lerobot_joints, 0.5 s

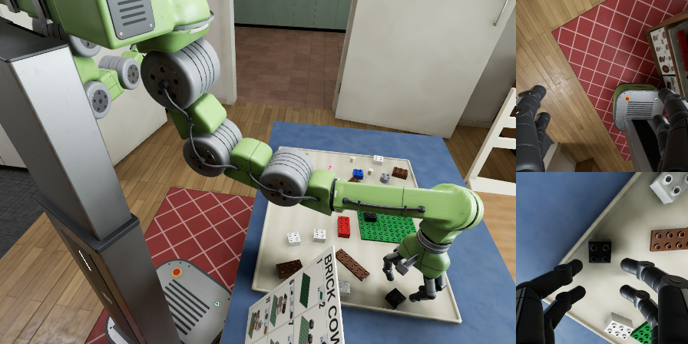R joints 75 18 49 35 135 128 -11, 220 -708 922, 1 0 -100, 33 94 0, 44, tips 18 -30 147, 18 30 147, -18 30 146, -18 -29 146. L joints 22 -11 90 31 124 143 -168, 490 357 997, 0 0 -100, 0 -100 0, 126, tips 18 74 147, 18 -74 147, -18 -74 147, -18 74 147. Torso joints 746. Base. Camera -299 -654 1580, 62 44 -65, 59 -81 1
{"right_j1.pos": 74.9, "right_j2.pos": 18.3, "right_j3.pos": 48.7, "right_j4.pos": 35.0, "right_j5.pos": 135.0, "right_j6.pos": 127.6, "right_j7.pos": -11.2, "right_grip.pos": 35, "right_thumb_x.pos": 18.4, "right_thumb_y.pos": -29.8, "right_thumb_z.pos": 146.7, "right_index_x.pos": 18.4, "right_index_y.pos": 30.0, "right_index_z.pos": 146.5, "right_middle_x.pos": -18.4, "right_middle_y.pos": 30.1, "right_middle_z.pos": 146.5, "right_ring_x.pos": -18.4, "right_ring_y.pos": -29.2, "right_ring_z.pos": 146.3, "left_j1.pos": 21.5, "left_j2.pos": -10.8, "left_j3.pos": 90.0, "left_j4.pos": 31.0, "left_j5.pos": 124.0, "left_j6.pos": 142.7, "left_j7.pos": -167.5, "left_grip.pos": 100, "left_thumb_x.pos": 18.4, "left_thumb_y.pos": 74.0, "left_thumb_z.pos": 146.6, "left_index_x.pos": 18.4, "left_index_y.pos": -74.1, "left_index_z.pos": 146.5, "left_middle_x.pos": -18.4, "left_middle_y.pos": -74.1, "left_middle_z.pos": 146.5, "left_ring_x.pos": -18.4, "left_ring_y.pos": 74.1, "left_ring_z.pos": 146.5, "t1.pos": 746.3, "forward.pos": 0.0, "left.pos": 0.0, "turn_left.pos": 0.0}

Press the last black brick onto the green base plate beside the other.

{"right_j1.pos": 75.4, "right_j2.pos": 19.2, "right_j3.pos": 46.0, "right_j4.pos": 35.3, "right_j5.pos": 136.5, "right_j6.pos": 125.1, "right_j7.pos": -8.8, "right_grip.pos": 35, "right_thumb_x.pos": 18.4, "right_thumb_y.pos": -29.6, "right_thumb_z.pos": 146.7, "right_index_x.pos": 18.4, "right_index_y.pos": 30.1, "right_index_z.pos": 146.5, "right_middle_x.pos": -18.4, "right_middle_y.pos": 30.6, "right_middle_z.pos": 146.6, "right_ring_x.pos": -18.4, "right_ring_y.pos": -28.8, "right_ring_z.pos": 146.2, "left_j1.pos": 21.5, "left_j2.pos": -10.8, "left_j3.pos": 90.0, "left_j4.pos": 31.0, "left_j5.pos": 124.0, "left_j6.pos": 142.7, "left_j7.pos": -167.5, "left_grip.pos": 100, "left_thumb_x.pos": 18.4, "left_thumb_y.pos": 74.0, "left_thumb_z.pos": 146.6, "left_index_x.pos": 18.4, "left_index_y.pos": -74.1, "left_index_z.pos": 146.5, "left_middle_x.pos": -18.4, "left_middle_y.pos": -74.1, "left_middle_z.pos": 146.5, "left_ring_x.pos": -18.4, "left_ring_y.pos": 74.1, "left_ring_z.pos": 146.5, "t1.pos": 746.3, "forward.pos": 0.0, "left.pos": 0.1, "turn_left.pos": 0.0}
